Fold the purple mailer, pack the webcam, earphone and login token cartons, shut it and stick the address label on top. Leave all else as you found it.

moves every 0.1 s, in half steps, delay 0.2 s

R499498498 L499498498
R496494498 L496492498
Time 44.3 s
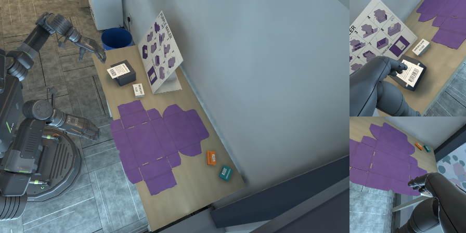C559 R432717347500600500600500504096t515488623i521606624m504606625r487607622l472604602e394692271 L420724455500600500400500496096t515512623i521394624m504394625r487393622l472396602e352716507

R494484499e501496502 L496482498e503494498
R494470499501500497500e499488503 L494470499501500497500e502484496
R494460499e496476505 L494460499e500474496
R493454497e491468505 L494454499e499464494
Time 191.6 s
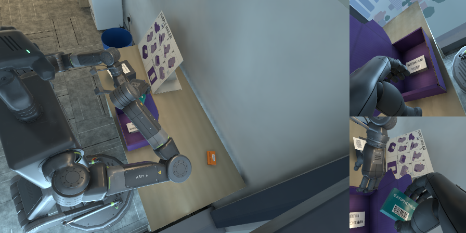C559 R485695381515598509511489599048t515512625i521575626m504574625r487574621l472571609e525686303 L464737408500600500440500580067t515494624i521412625m504412626r488411622l473411609e381716439

R499614503494466509500
R503614501494468509500
R502616499491466508500
R502614499493466507500
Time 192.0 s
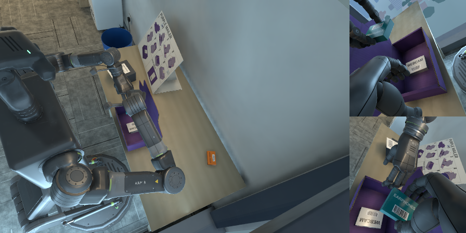C559 R483719383507600505485496599048t515512625i521575626m504574625r487574621l472571609e522700295 L464737408500600500440500580067t515494624i521412625m504412626r488411622l473411609e381716439

R502604499494470506500
R502566499496482505500
R502522499499492503500
hold
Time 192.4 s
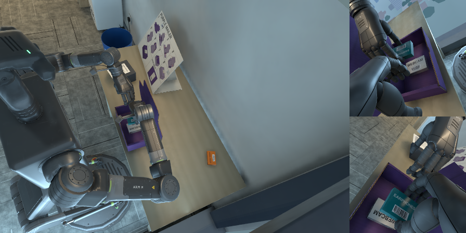C559 R483742382501600500463500593048t515512625i521575626m504574625r487574621l472571609e518709289 L464737408500600500440500580067t515494624i521412625m504412626r488411622l473411609e381716439

hold
R500524500 L485498518
R502552503500502500500 L472498538
R502566503 L465498550
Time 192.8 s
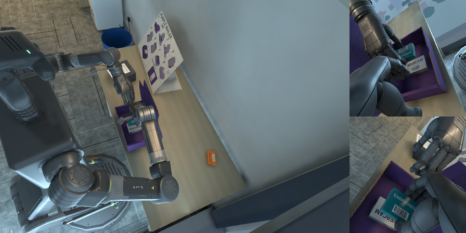C559 R483743383500600500461500592048t515512625i521575626m504574625r487574621l472571609e517709289 L464737408500600500440500580067t515494624i521412625m504412626r488411622l473411609e381716439

R502562503 L467498546
R503552501 L480498529
R502538499t500508499i500496499m500497499r500499500
R502518499t500503500i500499500m500499500r500499500
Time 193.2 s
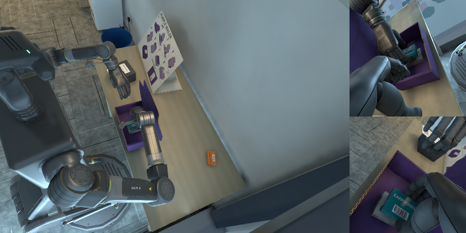C559 R483757384500600500462500593048t515512625i521575626m504574625r487574621l472571609e514714287 L457737418500600500440500580067t515494624i521412625m504412626r488411622l473411609e373712441

R501506497t500499500i500501500m500501500r500501500l500501500 L501498497
Rt500499500i500502500m500502500r500502500l500502500
Rt500498500i500502500m500502500r500502500l500503500
Rt500498500i500503500m500503500r500503500l500503500
Rt500495500i500507500m500507500r500507500l500507500
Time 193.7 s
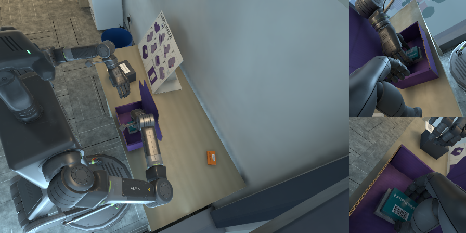C559 R483760384500600500462500593050t515510625i521576626m504575625r487574621l472571609e513716287 L457737419500600500440500580067t515494624i521412625m504412626r488411622l473411609e372711441

Ri500509500m500509500r500510500l500512500
Rt500498500l500511500
Rt500501500m500504500r500505500
R502494499
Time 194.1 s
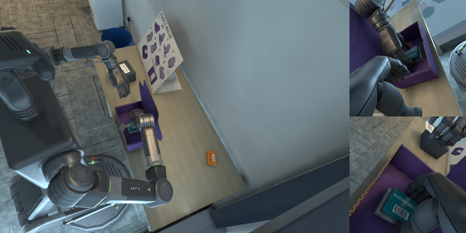C559 R483760384500600500462500593062t515506625i521583626m504582625r487582621l472580610e513716287 L457737419500600500440500580067t515494624i521412625m504412626r488411622l473411609e372711441

R502478499l500502500
R501458497l500502500
R501436497
R499420498
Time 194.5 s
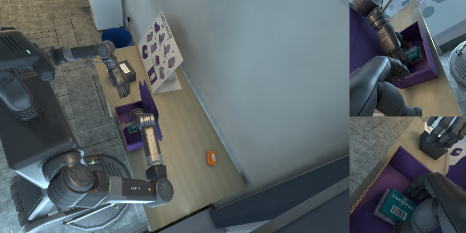C559 R483758384500600500462500593064t515507625i521586626m504586625r487587621l472588609e513716287 L457737419500600500440500580067t515494624i521412625m504412626r488411622l473411609e372711441

R499410498
R499416498
R501448497
hold
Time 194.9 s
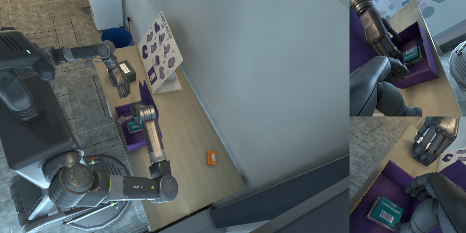C559 R483741384500600500462500593064t515507625i521586626m504586625r487587621l473589609e517710289 L457737419500600500440500580067t515494624i521412625m504412626r488411622l473411609e372711441

hold
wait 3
R502500499
hold
hold
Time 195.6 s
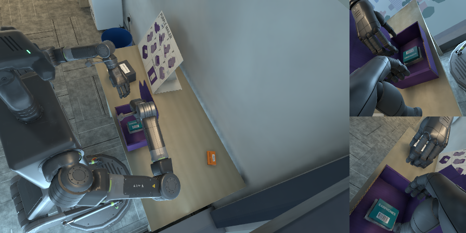C559 R483737384500600500462500593064t515507625i521586626m504586625r487587621l473589609e519707291 L457737419500600500440500580067t515494624i521412625m504412626r488411622l473411609e372711441

hold
R489450493506512494500t500499500i500502500m500502500r500502500l500502499
R478402488510522487500
R472376485516526483500m500501500
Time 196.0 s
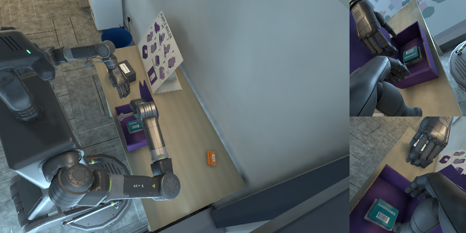C559 R483737384500600500463500593064t515507625i521586626m504586625r487587621l473589609e519707291 L457737419500600500440500580067t515494624i521412625m504412626r488411622l473411609e372711441

R473382483514526484500
R485380483516528483500l500499501
R505384481516530483500
R541406475518534484500l500500501
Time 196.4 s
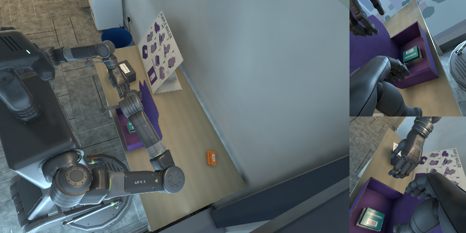C559 R479712381513599509481493598067t515506625i521588626m504588625r487589621l473590608e522700296 L457737419500600500440500580067t515494624i521412625m504412626r488411622l473411609e372711441

R574428468520536487500
R601456466520534490500
R605476468518528491500
R567490480510516494500
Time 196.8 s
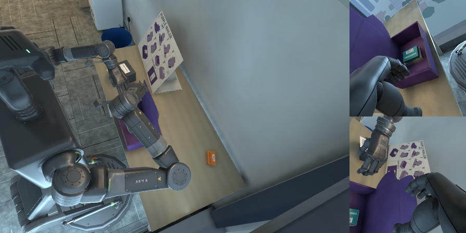C559 R487695378525595517501482598067t515506625i521588626m504588625r487589621l473589609e526690297 L457737419500600500440500580067t515494624i521412625m504412626r488411622l473411609e372711441

R526496493
hold
R498500501
hold
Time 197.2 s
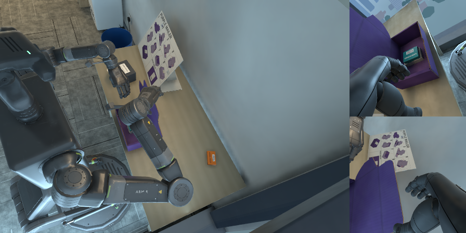C559 R502692373531593521513474596067t515506625i521588626m504588625r487589621l473589609e527690286 L457737418500600500440500580067t515494624i521412625m504412626r488411622l473411609e372711441

Re496510505
Re484538519
R499498498e472562534
Re464572541
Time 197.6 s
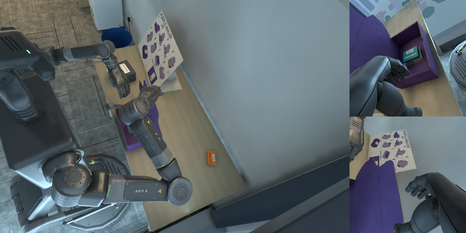C559 R501692374531593521513474596067t515506625i521588626m504588625r487589621l473589609e527691286 L457737419500600500440500580067t515494624i521412625m504412626r488411622l473411609e372711441

Re459570544
Re455566544
Re463548535
hold
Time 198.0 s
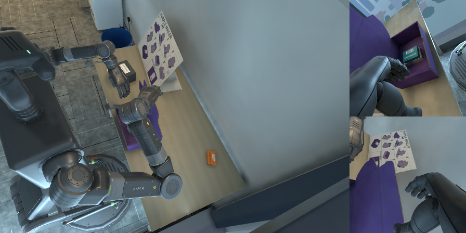C559 R501692374531593521513474596067t515506625i521588626m504588625r487589621l473589609e520704294 L457737419500600500440500580067t515494624i521412625m504412626r488411622l473411609e372711441

hold
hold
R550496486508512498500
R596492474514524496500
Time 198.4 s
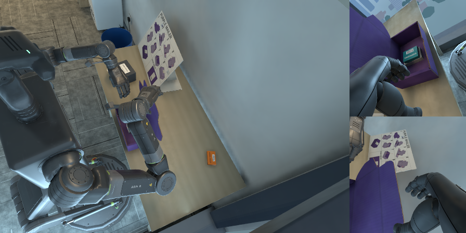C559 R501692374531593521513474596067t515506625i521588626m504588625r487589621l473589609e515711298 L457737419500600500440500580067t515494624i521412625m504412626r488411622l473411609e372711441

R620494466513534499500
R617496465510540505500
R617500465508548514500
R617502465507552519500
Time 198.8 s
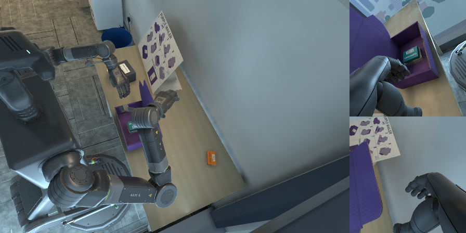C559 R520691369536591522530467590067t515506625i521588626m504588625r487589621l473589609e516712288 L457737418500600500440500580067t515494624i521412625m504412626r488411622l473411609e372711441

R616506466505554520500
R619506464505554520500
R618506463505554520500
R618506463505554520500
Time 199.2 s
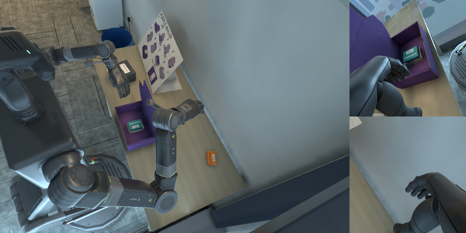C559 R545692361530594514564470570067t515506625i521588626m504588625r487589621l473589609e517711284 L457737419500600500440500580067t515494624i521412625m504412626r488411622l473411609e372711441

R612510464505554520500
R612514464505554520500
R599530467505552520500
R583550470504546518500
